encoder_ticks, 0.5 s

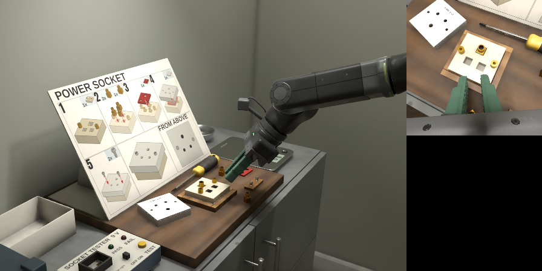R joints -23 31 78 25 38 140, 627 243 92, 41 46 -79, 75 -66 0, 17. Torso joints 263. Camera -58 892 550, 72 -59 -36, -63 -78 1
1783,2396,2940,2329,2482,3638,17,263

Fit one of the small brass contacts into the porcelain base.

1751,2345,3086,2213,2350,3842,26,263
